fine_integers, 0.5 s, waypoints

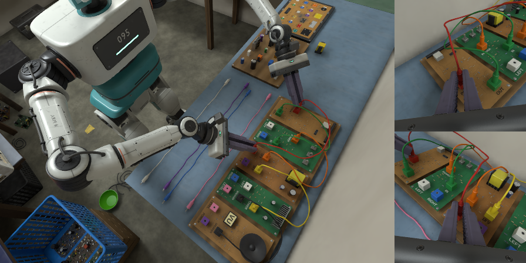R 616 14 60, 68 46 -57, 56 -83 0, 10. L 671 263 64, 67 -48 -56, -59 -81 0, 10. Base. Camera 681 -287 745, -34 32 -89, 81 58 -10
61585,1449,6035,-24543,-7525,-12786,1049,67086,26348,6351,24272,-7908,12825,1050,0,0,0

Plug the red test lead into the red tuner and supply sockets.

61484,1360,4704,-24764,-7497,-12546,48,66967,26434,4743,24450,-7983,12445,49,7,-2,-1
